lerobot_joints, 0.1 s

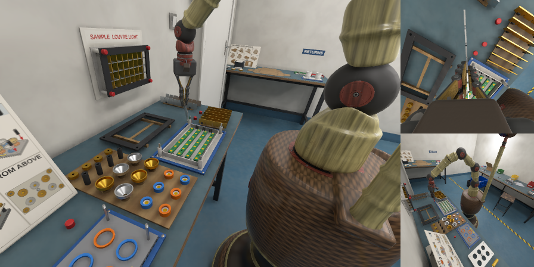R joints 11 13 33 89 -3 44 39, 592 -120 124, 1 -4 -100, -74 -67 1, 2. Torso joints 140. Base. Camera 149 530 412, 41 -76 -50, -86 -50 7
{"j1.pos": 11.3, "j2.pos": 13.1, "j3.pos": 32.8, "j4.pos": 88.6, "j5.pos": -2.6, "j6.pos": 44.2, "j7.pos": 38.6, "grip.pos": 2, "t1.pos": 139.5, "forward.pos": 0.0, "left.pos": 0.0, "turn_left.pos": 0.0}

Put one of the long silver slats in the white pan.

{"j1.pos": 8.5, "j2.pos": 8.8, "j3.pos": 34.4, "j4.pos": 93.5, "j5.pos": -2.3, "j6.pos": 42.2, "j7.pos": 50.4, "grip.pos": 0, "t1.pos": 139.6, "forward.pos": 0.2, "left.pos": 0.0, "turn_left.pos": 0.0}
